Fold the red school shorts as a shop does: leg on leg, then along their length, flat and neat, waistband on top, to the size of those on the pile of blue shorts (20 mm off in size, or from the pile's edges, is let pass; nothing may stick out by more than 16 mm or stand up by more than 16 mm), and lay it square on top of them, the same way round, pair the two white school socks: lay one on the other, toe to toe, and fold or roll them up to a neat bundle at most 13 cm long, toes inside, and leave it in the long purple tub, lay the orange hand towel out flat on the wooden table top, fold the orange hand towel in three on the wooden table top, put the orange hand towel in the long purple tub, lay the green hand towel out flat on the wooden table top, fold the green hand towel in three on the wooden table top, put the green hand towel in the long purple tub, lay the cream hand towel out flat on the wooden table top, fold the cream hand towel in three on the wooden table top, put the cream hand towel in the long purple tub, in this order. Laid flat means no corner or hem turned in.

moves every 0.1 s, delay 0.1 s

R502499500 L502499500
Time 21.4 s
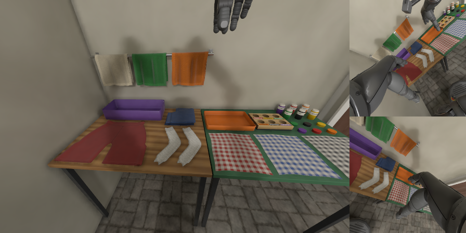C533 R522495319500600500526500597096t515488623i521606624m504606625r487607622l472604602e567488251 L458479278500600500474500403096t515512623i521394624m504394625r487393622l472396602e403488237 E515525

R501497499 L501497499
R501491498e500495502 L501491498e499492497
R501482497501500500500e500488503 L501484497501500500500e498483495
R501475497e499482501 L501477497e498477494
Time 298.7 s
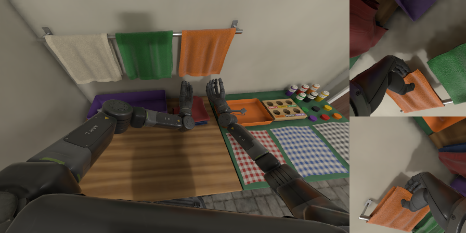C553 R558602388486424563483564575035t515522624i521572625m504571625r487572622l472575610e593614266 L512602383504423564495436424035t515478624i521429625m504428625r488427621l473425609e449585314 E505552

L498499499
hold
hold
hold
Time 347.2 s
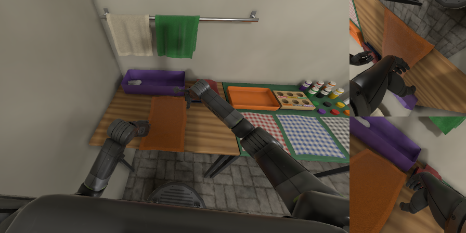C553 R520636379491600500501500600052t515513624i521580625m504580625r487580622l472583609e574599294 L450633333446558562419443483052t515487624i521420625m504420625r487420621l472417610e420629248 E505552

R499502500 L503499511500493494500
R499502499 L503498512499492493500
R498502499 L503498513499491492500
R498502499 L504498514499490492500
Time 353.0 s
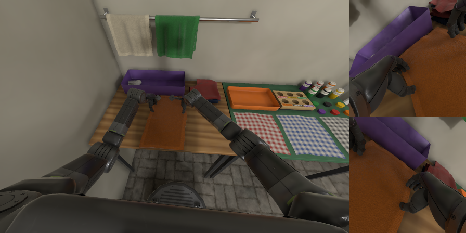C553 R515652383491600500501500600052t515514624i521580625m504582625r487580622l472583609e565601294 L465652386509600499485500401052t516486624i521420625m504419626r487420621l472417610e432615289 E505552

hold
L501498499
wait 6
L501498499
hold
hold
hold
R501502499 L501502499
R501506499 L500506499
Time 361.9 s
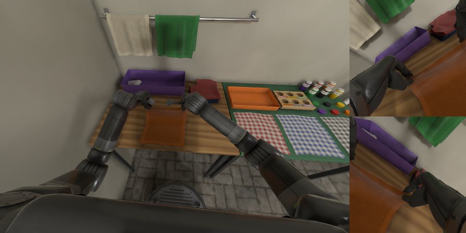C553 R513629364491598517501483598001t515535625i521550626m508552626r487547622l472549609e579606286 L463629367512598515485517403001t516465625i522448626m506449626r487453622l472451609e422621275 E505552

R498491479508500500500e509506489 L498490479508500499500
R498496479509500500500e509508487 L498496479508499499500
R499502477510501500500e509511482 L498502478509499498500
R498507476510501500500 L498507476510499498500
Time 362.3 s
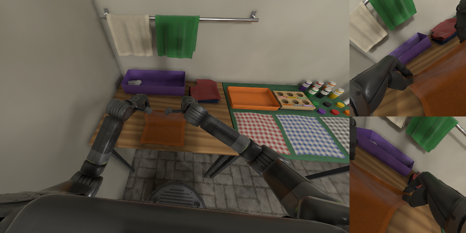C553 R512626356492595529501471596001t515535625i521550626m508553627r487547622l472549609e582609282 L462626359513595527486529405001t516464625i522448626m506449626r487453622l472451609e419624265 E505552

R498510476511501501500 L497509476511499498500
R498512476511501501500m497487493 L497512476511499498500
R498513477510501501500 L498513477510499498500
R498514478509501500500 L498514478509498498500
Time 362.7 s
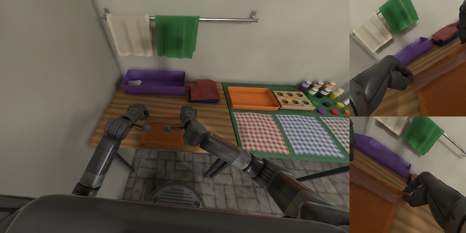C553 R511631346491589545503455589001t515536625i521550626m505553627r487547622l472549609e585617270 L461631349516589543489544411001t516464625i522447626m506448626r487453622l472451609e417628242 E505552

R498514480508501500500 L498513480508498498500
R499514482507501500500i497478489e503508482 L499514482507499499500
R499515483507501500500e502507484 L499514484507499499500
R499515485506501500500t505537482 L499515485506499499500
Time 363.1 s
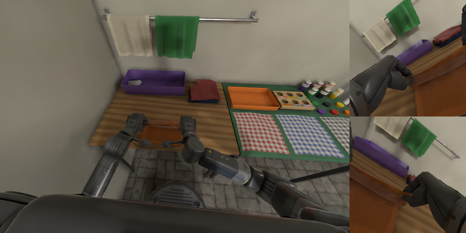C552 R510636339492584553504447585000t515536625i522551626m504552626r487547622l472549609e586620264 L460636342517584551491553416001t516464625i522447626m506448626r487453622l472451609e419628230 E505552

R499515486505501501500 L499516486505499499500
R499515486505501501500 L499516487505499499500
R499515487504501500500i496477489 L499515488504499499500
R499514488504501500500 L499513488504499499500
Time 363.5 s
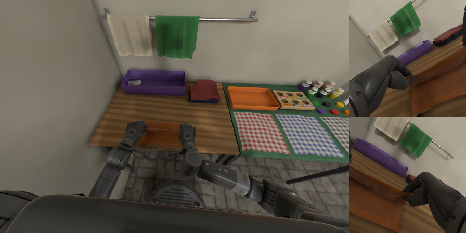C552 R509643333492579560506440580000t516537625i522551626m504552626r487547622l472549609e586623255 L460643336517579558493560420001t516464625i522447626m506448626r487453622l472451609e424626216 E505552

R499513490503500500500 L499512489503500500500
R499513490503500500500 L499513490503500500500
R500512491 L499512492
R500511492502500500500e500501495 L500511492502500499500
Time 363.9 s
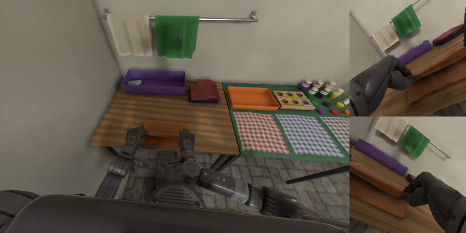C552 R509648328493577564506437577000t515537625i522551626m504552626r487547622l472549609e585625251 L459648332517577562494563423001t516464625i522447626m506448626r487453622l472451609e427624209 E505552

R500509493502500500500e501500497 L500509493502500500500
R500509493 L500509493
R500509494501500500500 L499508494501500500500
R500507495 L499507495
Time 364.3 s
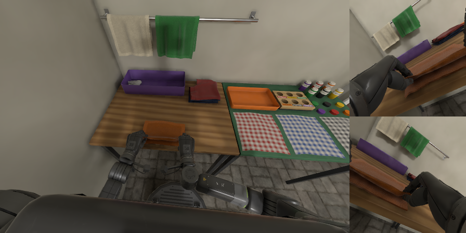C552 R508651325493575565506435576000t515537625i522551626m504552626r487547622l472549609e586625250 L459651329517575563494565424001t516464625i522447626m506448626r487453622l472451609e429623206 E505552

R499504497 L500505497501500500500
hold
hold
R501500501
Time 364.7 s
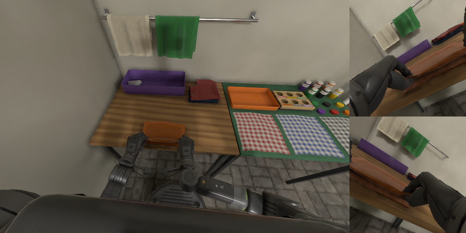C552 R508653324493575566506435575000t515537625i522551626m504552626r487547622l472549609e585625249 L459653328518575564494566425001t516464625i522447626m506448626r487453622l472451609e430623205 E505552

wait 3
R501501502 L500500503
hold
R500501502
hold
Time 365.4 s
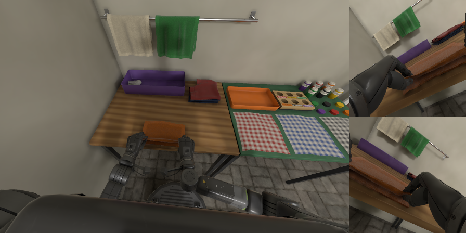C552 R508653325493575566506435575000t515537625i522551626m504552626r487547622l472549609e585625249 L459653328518575564494566425001t516464625i522447626m506448626r487453622l472451609e430623205 E505552

L500500501
hold
R501499500t504531485i497481491m501491495r500503500l499503500 L500500500t503468485i497520491m499507495r500497500l499498501
R500498499t501511495i499499499m500506499r499514502l497512502 L500498499t501489495i499501498m498493499r499486502l496487503
R500498498t500486500i499518501m500520500r498529502l498525502 L500497498t499515500i499479501m499480500r499470502l499473501
R500497497t499475500i500525500m500524499r500526501l500526500 L500497497t499525501i499474499m500476501r499472500l501472499
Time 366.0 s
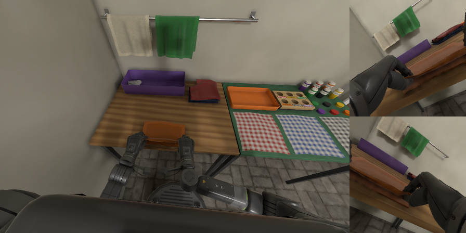C552 R508653324493575566506435575001t516537624i522552626m504553626r487551622l471553610e585625249 L459653328518575564494566425002t516463624i523446627m504446625r487449622l471447610e430623205 E505552

R500497497t500472500i499524499m501519499r501515499 L500497497t500527500i499473498m500481500r501481499l503481498
R500497497t500484500i499516498m500512499r502508498l501511498 L500496498t500515499i499488498m500488499r501492498l502490499
R500498497500500499500t500488500i499507499m500506500r501506498l502506499 L500498497t500511499m500495499
R500498497t499490500i500502500 L500498497t499509500i500501500m500498500r501498499
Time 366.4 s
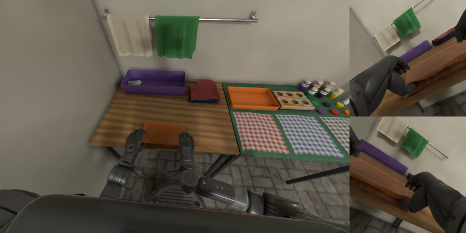C552 R508651323493575566506434575047t516517624i521580625m504579625r487577622l471580610e586626248 L459651327518574564494566425049t516484624i521418625m504421625r487420622l472418610e429622203 E505552

R500498495500500500500t499490500 L500498496
R499498494 L499497494
R499497492 L499497492
R499497491 L499496492
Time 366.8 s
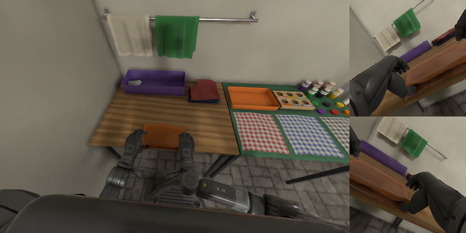C552 R508650321493575566506434575054t515511624i521580626m504580625r487581621l473583609e586626246 L458650324518575564494566425054t515489624i521419625m504420625r488419621l472417610e429620201 E505552

R500496491 L500495492
R500494493t500502501 L500493493t500498500
R500491494t500505501 L500492494t500496500
R499489495t500506500 L499489495
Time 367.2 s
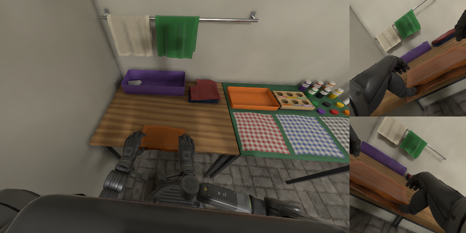C552 R508648317493575566506434575058t515507624i521580626m504580625r487581621l473583609e586626245 L458648321518575564494566425057t515491624i521419625m504420625r488419621l472417610e429619198 E505552

R499486496e501499502 L499485496t500497500
R500482497 L500482497
R500484498 L500485498
L500492500
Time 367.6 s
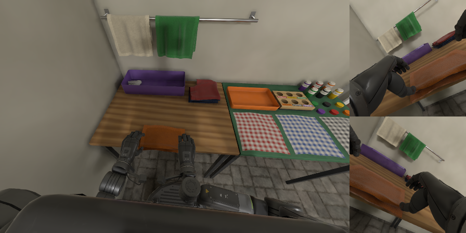C552 R507642315493575566506434575052t515513624i521580626m504580625r487581621l473583609e587626245 L458642319518575564494566425053t515487624i521419625m504420625r488419621l472417610e427616195 E505552

R500498501 L500497501
hold
hold
R500500508 L502500508
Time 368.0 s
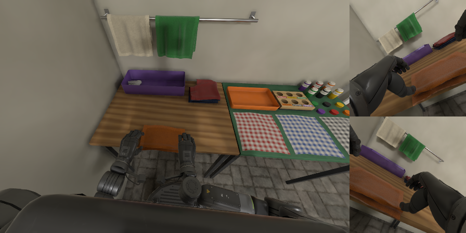C552 R507641315493575566506434575052t515513624i521580626m504580625r487581621l473583609e586626245 L458641319518575564494566425052t515487624i521419625m504420625r488419621l472417610e427616195 E505552

R500501515 L503501515
R500502519 L503502519
R499502519 L503502518
R499501518 L503501518
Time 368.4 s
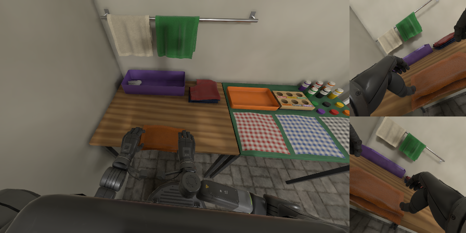C552 R507641320493575566506434575052t515513624i521580626m504580625r487581621l473583609e586626247 L459641323518575564494566425052t515487624i521419625m504420625r488419621l472417610e427619200 E505552

R499501517 L503501518
R500502516e498498511 L503502516
R500503515 L502503514
R500506510 L502506510
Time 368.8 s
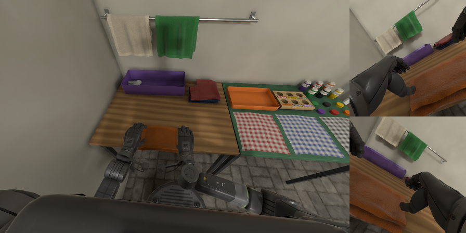C552 R507642327493575566506434575052t515513624i521580626m504580625r487581621l473583609e584625252 L460642331518575564494566425052t515487624i521419625m504420625r488419621l472417610e427624208 E505552

R500508505 L501508505
R500509501 L501509502
R501510501 L500509501
R501510502 L500510502
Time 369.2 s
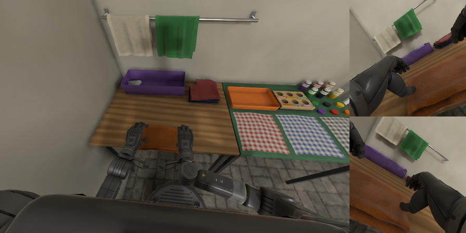C552 R507645329493575566506434575052t515513624i521580626m504580625r487581621l473583609e584625252 L460645332518575564494566425052t515487624i521419625m504420625r488419621l472417610e428624209 E505552

R501510503 L500509503
R500506504 L501507505
R500503506 L501503506
R501501508 L501502507
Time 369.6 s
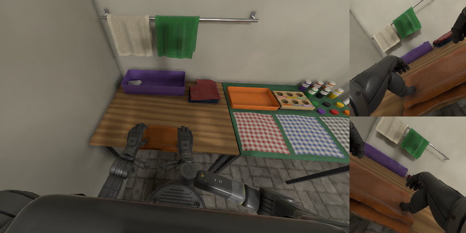C552 R507649330493575566506434575051t515514624i521580626m504580625r487581621l473583609e583625252 L460649334518574564494566425052t515487624i521419625m504420625r488419621l472417610e429625211 E505552

R502501508 L501500508t500500501
R502501508t500499501 L501500508
R501501508 L501500508
R501500509t500498501 L501500508
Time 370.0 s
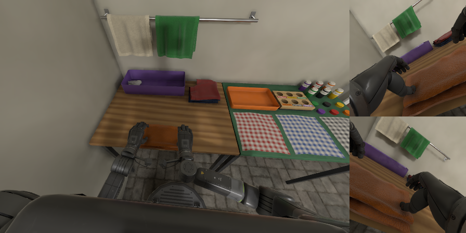C552 R507649332493575566506434575051t515514624i521580626m504580625r487581621l473583609e583625253 L460649336518575564494566425052t515486625i521419625m504420625r488419621l472417610e429626213 E505552

R501500508e500498507 L501500508
R501501508 L501501508
R501500508 L501500508
R501497506t500498500 L501496505t500501500
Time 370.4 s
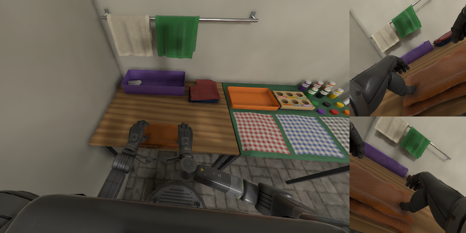C552 R507649335493575566506434575051t515514625i521580626m504580625r487581621l473583609e583624255 L461649339518575564494566425051t515486625i521419625m504420625r488419621l472417610e429627216 E505552

R501493503t500497499 L501492502
R501490501 L501490501
R500489500 L500489501
R500489501t500501500 L500489501
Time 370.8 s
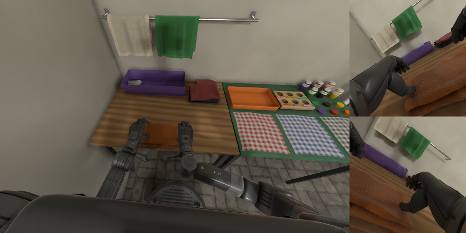C552 R508646336493575566506434575054t515512624i521580626m504580625r487581621l473583609e583624256 L461646340518575564494566425052t515487625i521419625m504420625r488419621l472417610e428627217 E505552

R500490501 L500490500
R500494501 L501494500
hold
hold
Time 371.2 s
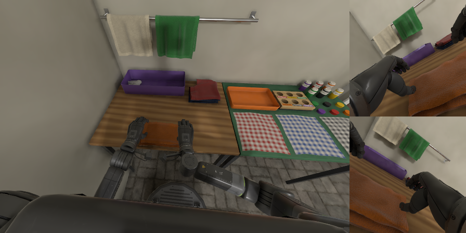C552 R507643336493575566506434575053t515513624i521580626m504580625r487581621l473583609e583624256 L461643340518575564494566425052t515487625i521419625m504420625r488419621l472417610e428627217 E505552

L500500501
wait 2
R500500493t500495500i500506500m500506500r500506500l500506500 L500500494t500506499i500495500m500494500r500494500l500494499
R499500486t500492500i500508500m500508500r500508500l500508499 L500500486t500508499i500492500m500492500r500492500l501495500
R499501479t500493500e502502491 L499501479t500507500
R498502478 L499501477i500497500
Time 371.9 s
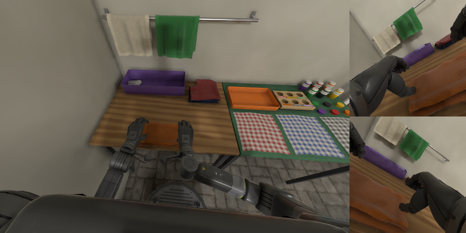C553 R507643333493575566506434575061t515509624i521585626m504585625r487586621l472589609e584624254 L461643337518575564494566425061t515491624i521415625m504415625r488414622l472412609e428626213 E505552

R498503478 L499503477l500498499
R498504479 L499504478
R499505482 L499506482
R499506487499500500500 L500506487499500500500l499497499
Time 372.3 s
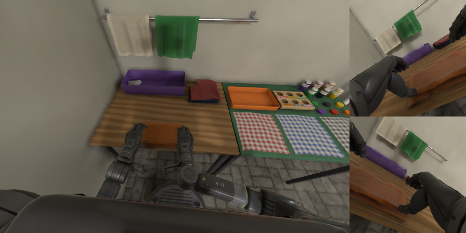C552 R506644323493575566506434575068t515506624i521588626m504588625r487589621l473587610e584626249 L460644326518575564494566425068t515495625i521412625m504412625r488411621l474413610e429621202 E505552

R499508492495500500500 L500507492495500501500
R499509496491500500500 L500509496491500501500
R500511500488501500500e498500504 L500511499488500502500
R500512502486501500500 L501513501486499502500e488504513
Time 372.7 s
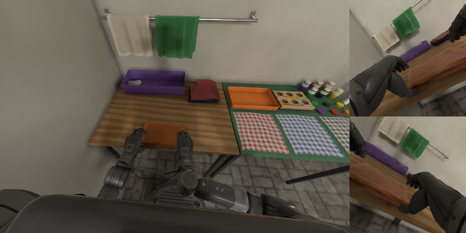C552 R506648320493580560506441580068t515505624i521588626m504588625r487589621l473587610e583626248 L460648323517580558493560420068t515495625i521412625m504412625r488411621l473412609e427621202 E505552

R500513502488501500500 L501513502488499502500e489504514
R500513501491500501500 L500513502491500501500e494504510
R501512501495500500500 L500512501495500501500e499502505
R501510501 L501511500e501501502
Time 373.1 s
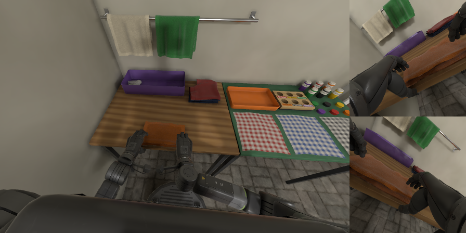C552 R506653319493588548507453588068t515505624i521588626m504588625r487589621l473587610e583626249 L460653322514587546493548412068t515495625i521412625m504412625r488411621l473412609e424622206 E505552

R500509501 L501509501e502500500
R500509500 L501508501e502501500
R501507501 L500507501e502500500
R501505501 L501505501e502500500
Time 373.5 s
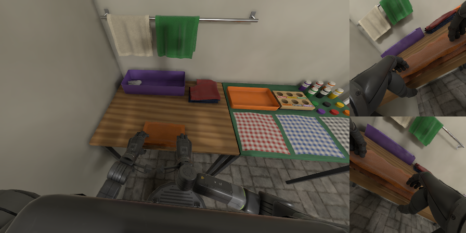C552 R506658319494588546507454589068t515505624i521588626m504588625r487589621l473587610e582627249 L460657322514588545493546411068t515495625i521412625m504412625r488411621l473412609e425622206 E505552

R501503501 Le501500500
hold
hold
hold
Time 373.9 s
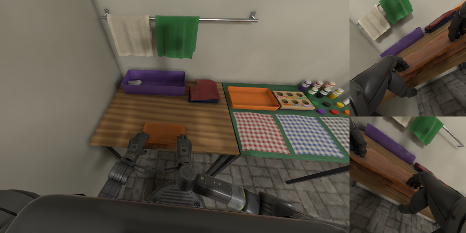C552 R506659319493588547507454588068t515505624i521588626m504589625r487589621l473587610e582627249 L460658323514588545493546412068t515495625i521412625m504412625r488411621l473412609e425622206 E505552

R500502499503500500500 L500502499503500499500
R500504498507500500500 L500504498507500499500
R500505497509500500500 L500504497509500499500
R500504497510500499500m500498500 L500504497510500499500
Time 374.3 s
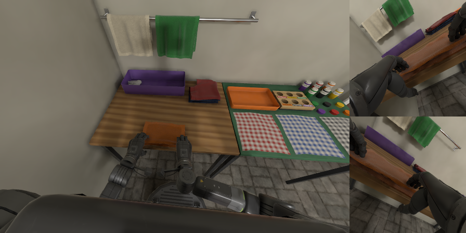C552 R506659319494584554507447584069t515505624i521589626m504590625r487589621l473587610e582627247 L460659322515584552493553416069t515495625i521412625m504411625r488411621l473412609e428621203 E505552

R500504497510500499500 L500504497510500500500
R500504497510500500500 L500505497510500500500
R500504497510500500500i500499499 L500504497510500499500
R500505497510500499500m500498500 L500504497510500499500m500502500
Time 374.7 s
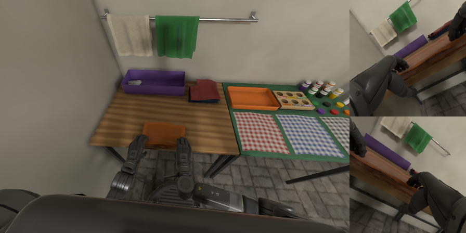C552 R506661318495577564506436577069t515505624i521589626m504589625r487589621l473587610e582628245 L460660321516577562494564423069t515495625i521412625m504411625r488411621l473412609e433621200 E505552

R499505497509500499500 L500504497510500499500
R499504497509500499500i500499500m500497500 L500504497509500499500
R500504497509500499500 L499504497509500499500
R500504496510500500500i500499501 L499504497510500499500
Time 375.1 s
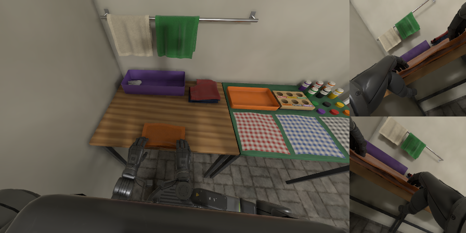C552 R505662317496566575505425566069t515505624i521588625m504589625r487589621l473587610e580628243 L459662320517566573495575434068t515495625i521412625m504411625r488411621l473412609e440620198 E505552

R500504497510500500500i500499501 L500504497510500499500
R500504497510500499500 L500503497510500499500e506502503
R500504497509500499500 L500503497509500499500e500503504
R499504497509500499500 L499504497509500500500
